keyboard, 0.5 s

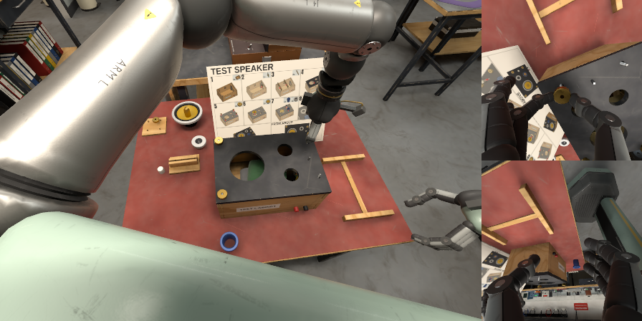R 428 509 147, -57 82 7, -12 1 -99, 70, tips 0 -45 145, 23 44 147, 0 43 147, -23 43 147. L 204 482 396, -1 100 0, -36 0 -93, 19, tips 0 20 144, 23 -78 144, 0 -17 145, -23 -86 142. Base. Camera 1473, 0 85 53, 100 0 0

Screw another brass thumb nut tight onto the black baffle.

L> a1 f6 w2 x15 middle 0 1 -1
